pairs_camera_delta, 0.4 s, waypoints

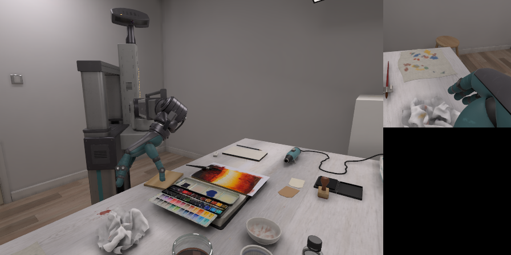R -138 140 557, 13 95 -29, -98 8 -17, 93, tips 15 -10 122, 21 103 119, 4 105 123, -13 105 119, -28 102 98. Camera 383, 0 -98 -20

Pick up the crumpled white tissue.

position x=-27 y=+21 z=-4 rotation rx=+2.4 ry=+1.4 rz=+3.0
